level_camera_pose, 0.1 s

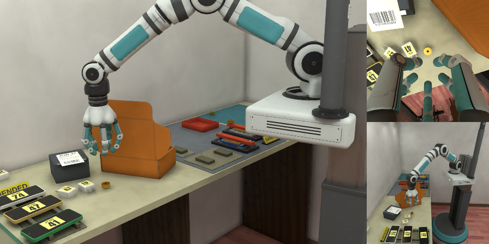R -275 460 1272, 0 100 0, 83 0 -56, 45, tips 0 -30 147, 29 -9 147, 18 25 147, -18 25 147, -28 -9 147. Base. Camera 600, -1 28 96, 100 3 0
R431615568500600500583500444045t500500500i500500500m500500500r500500500l500500500 B500500500

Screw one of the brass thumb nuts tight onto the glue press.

R431626568500600501583500444045t500500499i501500499m501500500r499500499
